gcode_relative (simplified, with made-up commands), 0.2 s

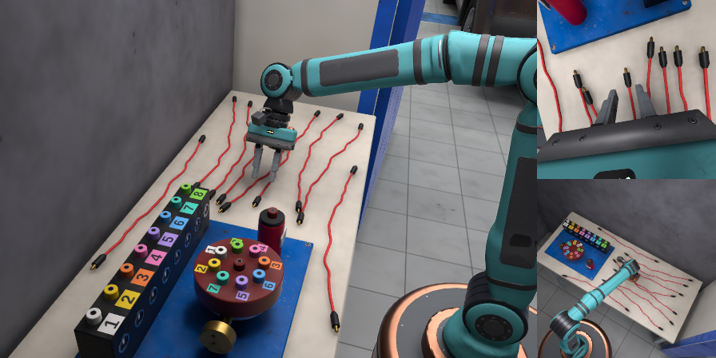R 659 -117 65, 9 44 -89, 98 -21 0, 31. Base. Camera 600 834 704, 4 -83 -56, -99 -10 7

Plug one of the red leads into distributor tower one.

G91 G1 X0.1 Y0.0 Z-2.2 A0.0 B0.1 C-0.3 S28.5
